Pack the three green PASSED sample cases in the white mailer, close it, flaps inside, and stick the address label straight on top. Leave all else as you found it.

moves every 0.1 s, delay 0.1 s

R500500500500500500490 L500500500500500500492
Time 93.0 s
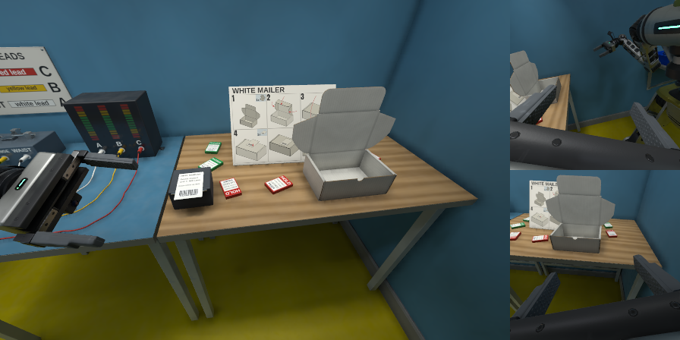C537 R620566292481530593593475527110e586592203 L450554302600509496494535406110e390584241 E492537

R489508501498497502500 L490504498498497502500
R472522501495492506485 L474511495495492505484
R462529501493489508500 L464516494493489507500
R459531501493488509496 L462517494492488508494
R459531502493487509500 L462517494492488508500
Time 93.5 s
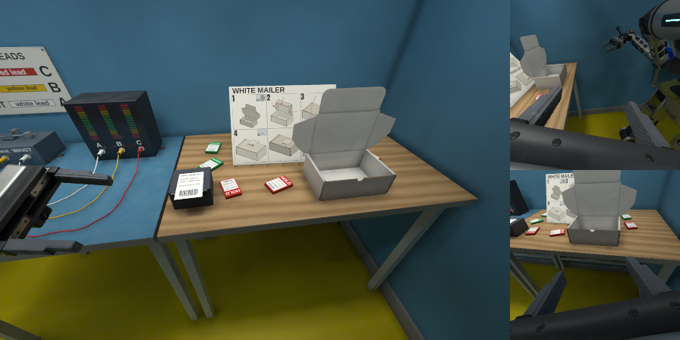C537 R605577293464535586590488542086e580594201 L436560299598519510505525403088e384580228 E492537

R460530501492487509500 L462517493492489508500
R471522500494491506500 L462517493492489508500
R488510500 L462516493492489508500
R498502500499499501500 L472512495495492506500
L489505497498497503497
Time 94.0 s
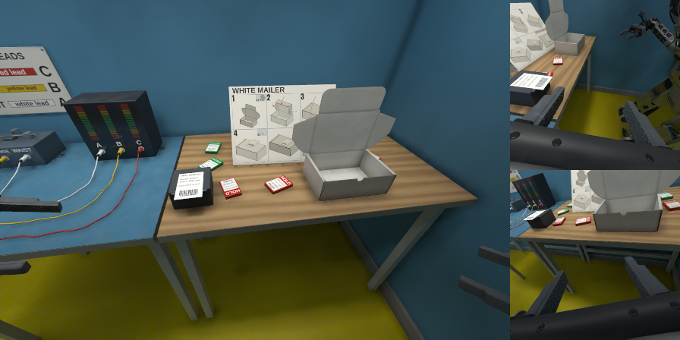C537 R593587293449537578584500555086e577595200 L415569296590534526523514404087e380574215 E492537

L498501500
hold
hold
L501500500
hold
hold
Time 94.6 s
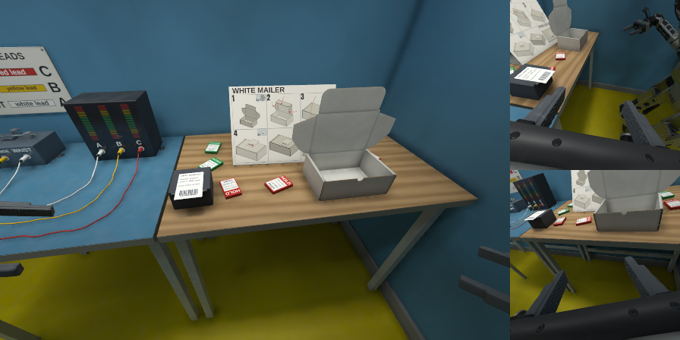C537 R593587293449537578584500555086e578595200 L415569296590535526522514404085e380574215 E492537

hold
R500497500 L500497500
R500491500e499492501 L500491500e500491499
R500483500e499483501 L500483500e501483499
R500477500e500478500 L500477500e500478500
R500475500e502478500 L500474500e499478500
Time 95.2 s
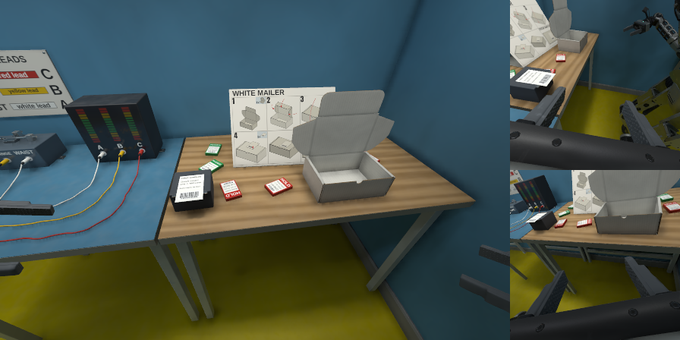C537 R593586293449537578584500555086e578593200 L416568296590535526522514404085e380572215 E492537

R500477500e501479500 L500477500e499479500
R500480500e499480500 L500481500e500480499
R500485500e497480499 L500486500e502482498
Re496488499 L500493500e502490498
hold
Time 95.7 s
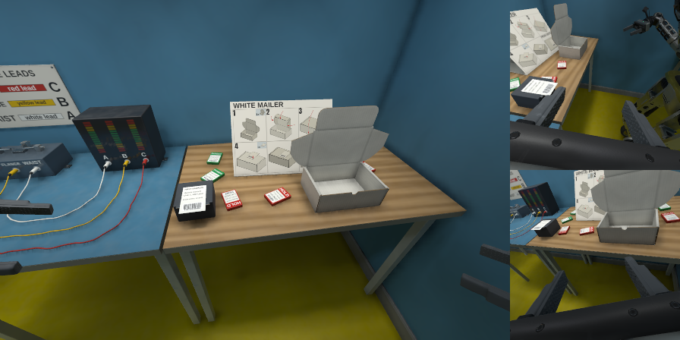C537 R593587293449537578584500555086e577594200 L416569296590535526522514404085e380574215 E492537

hold
hold
hold
R500499500
B500500495
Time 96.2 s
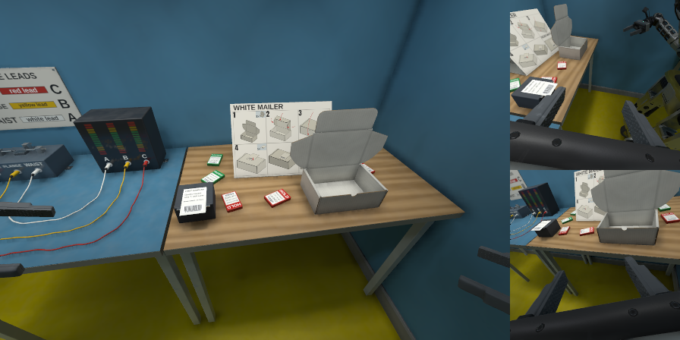C537 R593587293449537578584500555086e577595200 L416569296590535526522514404085e380574215 E492537

B500500485
B500500472
R501500499 B500500461
B500500452
L501500501 B500500443
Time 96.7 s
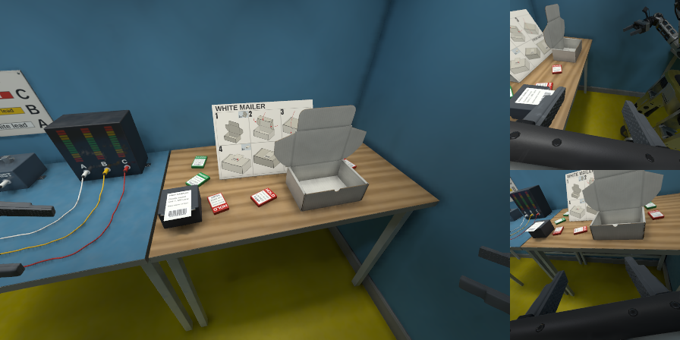C537 R593587293449537578584500555086e578595202 L416569296590535526522514403085e380574212 E492537

B500500436
B500500430
B500500426
B500500424
R500500500 B500500425
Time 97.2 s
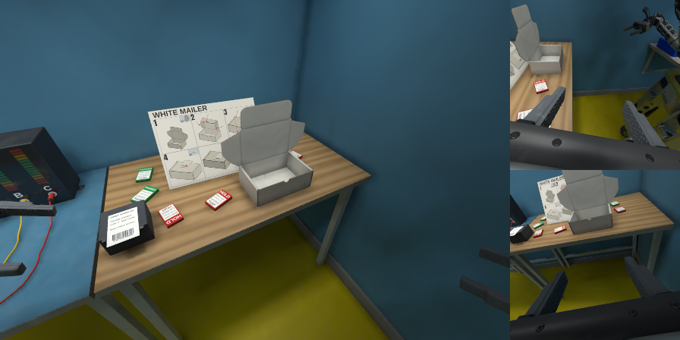C537 R593587293449537578584500555086e578595202 L416569296590535526522514403085e380574212 E492537

B500500427
B500500430
B500500435
B500500442
B500500450
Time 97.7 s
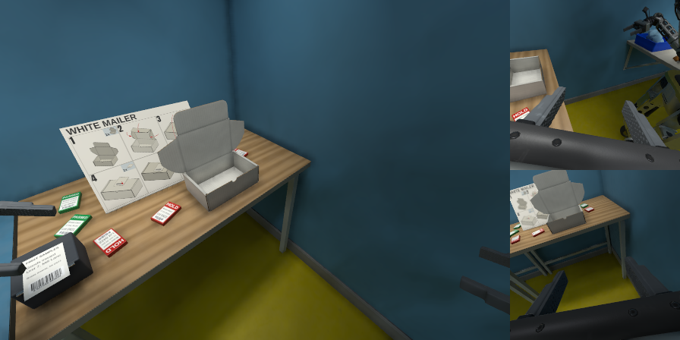C537 R593587293449537578584500555086e578595202 L416569296590535526522514403085e380574213 E492537

B500500460
B500500471
L499500499 B500500483
R499500501 B501500493
B506500499
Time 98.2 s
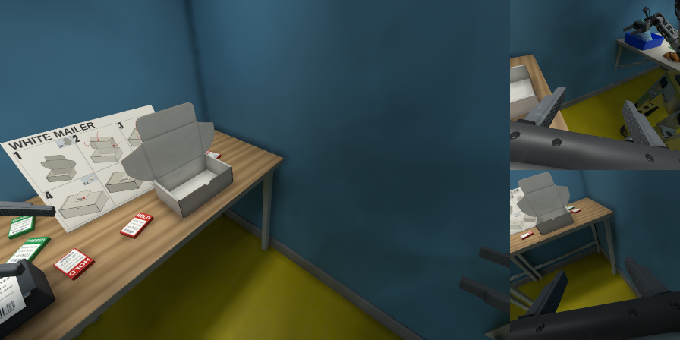C537 R593587293449537578584500555086e577595200 L416569296590535526522514404085e380574215 E492537

B516500501
B527500501
B537500500
B545500499
B552500500
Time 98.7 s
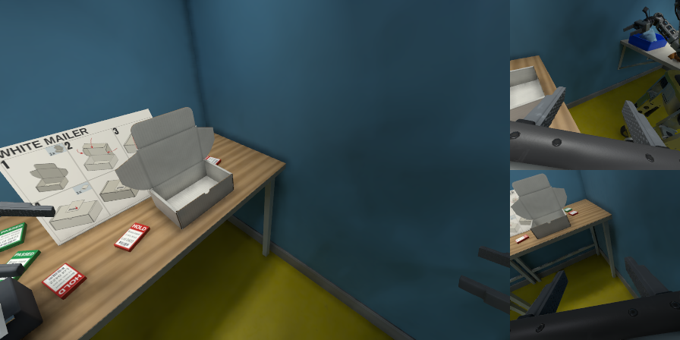C537 R593587293449537578584500555086e578595198 L416569296590535526522514404085e381574212 E492537

B558500500
B563500500
B565500500
B566500500
B565500500
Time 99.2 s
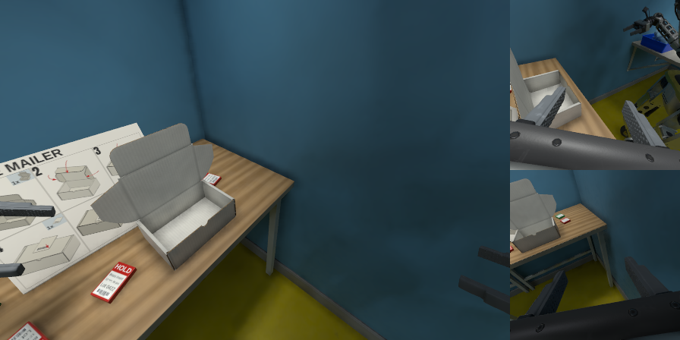C537 R593587293449537578584500555086e578595197 L416569296590535526522514404085e381574211 E492537

B562500500
B557500500
B551500500
B544500500
B536500500
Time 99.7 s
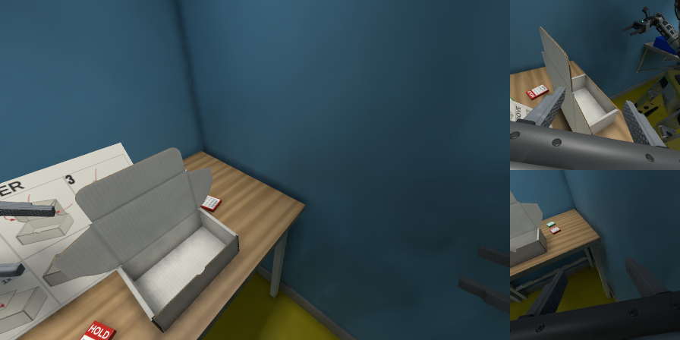C537 R593587293449538578584500555086e578595198 L416569296590535526522514403085e380574213 E492537

B526500500
B515500500
B505500501
B500500507
B500500517
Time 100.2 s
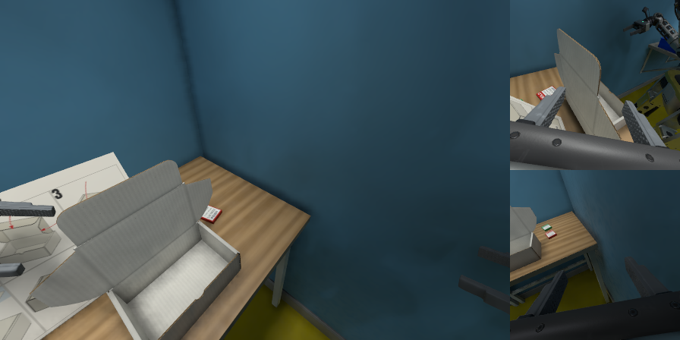C537 R593587293449537578584500555086e577595200 L416569296590535526522514403085e380574215 E492537

B500500529
R499500501 L499500500500499500500 B500500540
B501500550
L499500499 B501500559
B500500565
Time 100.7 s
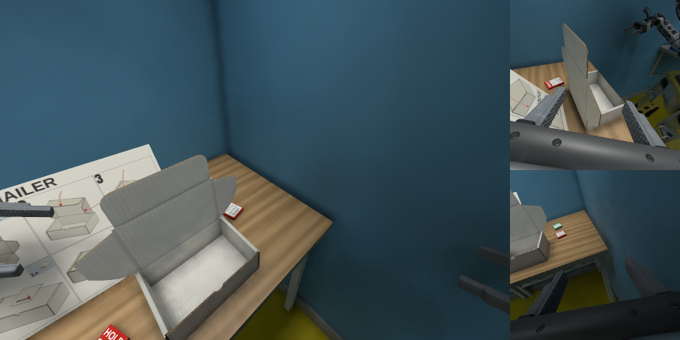C537 R592587293449537578584500555086e577595198 L415569295590535527523514404085e380574217 E492537

R499500500 B500500570
B500500574
R500500501 L500500500 B500500576
B500500576
B500500573
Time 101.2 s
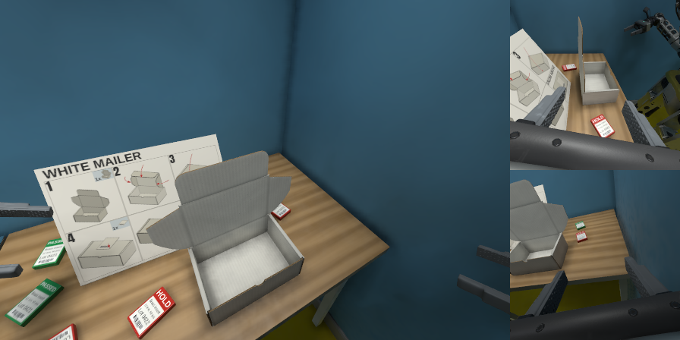C537 R592587294449537578584500555086e577595200 L415569295590535527523514404085e380574214 E492537

B500500569
B500500564
B500500557
B500500548
L501500501 B500500539
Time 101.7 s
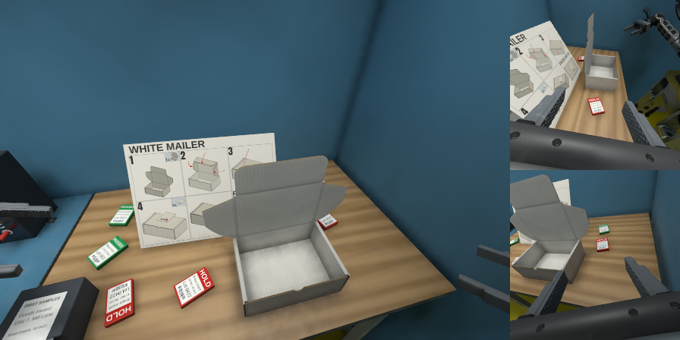C537 R592587294449537578584500555086e577595199 L415569295590535527523514404085e380574216 E492537

R501500499 B500500528
B500500516
R501500499 L501500501
hold
L500500500
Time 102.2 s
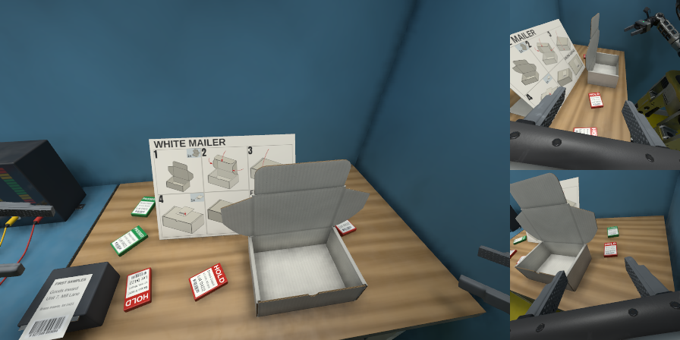C537 R593587293449537578584500555086e577595200 L415569296590535527523514404085e380574214 E492537

hold
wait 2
E493512
E479537
E464564
E457577
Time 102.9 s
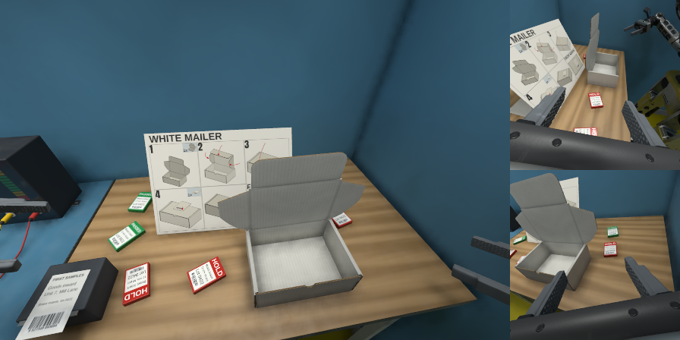C545 R588584301444537574580500561086e579592207 L411566290588535533530514406085e382571207 E488545

E462567
hold
hold
hold
hold
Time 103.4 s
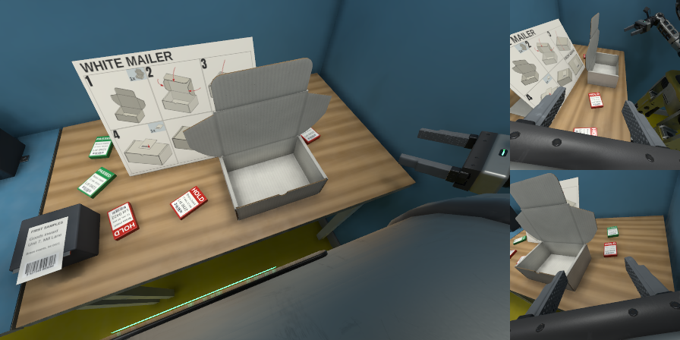C558 R577579315434537566571500571086e582587221 L403562281582535544542514411085e386567194 E480558

hold
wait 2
R485505510501501496500 L494513510496495503500
R471509521501502493500 L489527519491489506500
R473509530498503492500 L486532522489487507500
R482507536495503492500 L486531521489487508500
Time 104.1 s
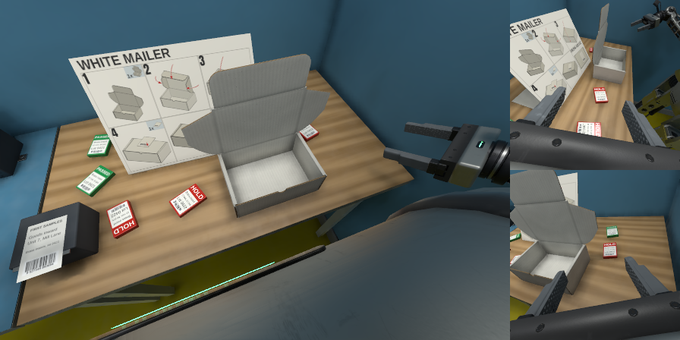C558 R568582323439543567572495569086e581590225 L400571287574546550553508415085e384565195 E480558

R492502540492502493500 L487530521489488508500
R498498540489502494500e535495551 L486531521490487508500
R502495537487501494500e535488554 L486531521490487508500
R505493531487501495500 L486530520489487507500
R504495518492501497500 L485530520489487507500
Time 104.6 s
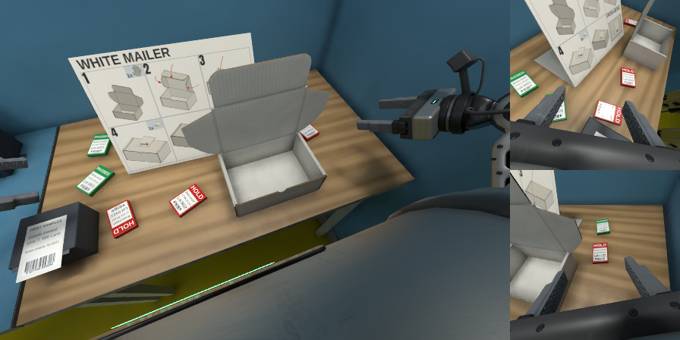C558 R567581343447562557573501568086e598585250 L392588299553566554571500429085e381562200 E480558

R501498506 L485531520490487508500
L486530520490487508500
L487530519489488507500
L486530519489488507500
L487528518491488507500
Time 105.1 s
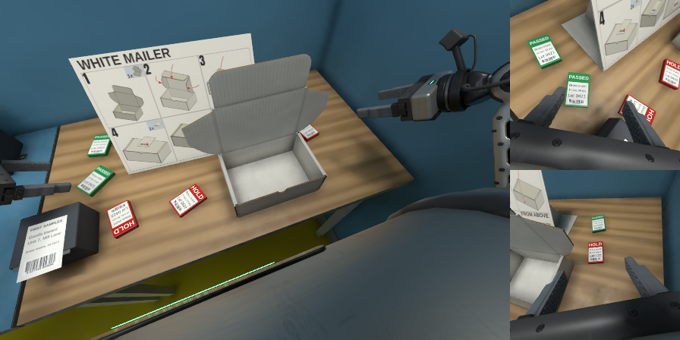C558 R567581345448564556574501567086e600584253 L385604309533581549584498446085e381565213 E480558

L492516511495492505500
L498505503
hold
hold
L504514509
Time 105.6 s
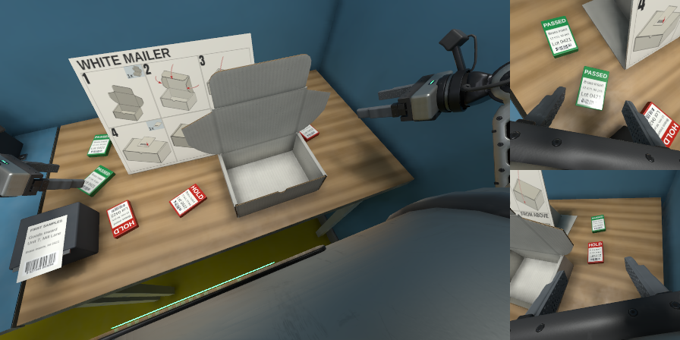C558 R567581345448564556574501567086e600584253 L382610313524585546589500454085e382567216 E480558

L508529517
L509532518
L507528515
L506521512
L505516509
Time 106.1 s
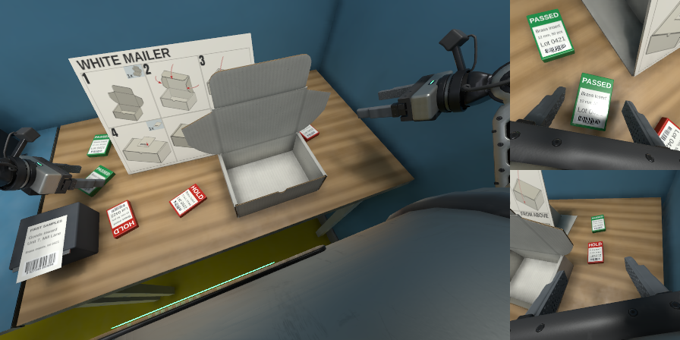C558 R567581345448564556574501567086e600584253 L386624320524585546589500454085e388574225 E480558

L502508504
hold
L500500500
hold
L500500500499500500460
